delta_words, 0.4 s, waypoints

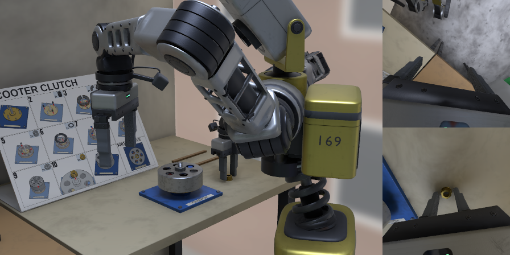R 108 600 1550, 0 100 0, 69 0 72, 36. L -142 322 964, 0 100 0, -27 0 -96, 110. Base. Camera 618, 0 28 96, 100 1 0

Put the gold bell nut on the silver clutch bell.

R tipaway 0 close 36 B500500500
